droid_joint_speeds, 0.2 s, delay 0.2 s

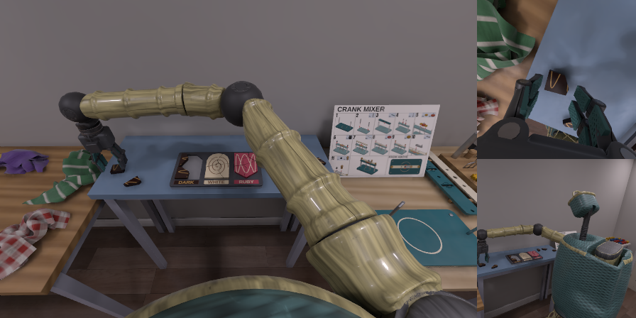R joints 96 -2 83 71 -82 -85 78, 761 283 49, 0 0 -100, -9 -100 0, 60. Torso joints 577. Head -16 44. Camera 129 -23 570, 69 -20 -69, -28 -96 0

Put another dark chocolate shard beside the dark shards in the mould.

[-0.02, 0.00, -0.04, -0.01, -0.01, 0.04, 0.00, 0.47, 0.000, 0.00, 0.00]
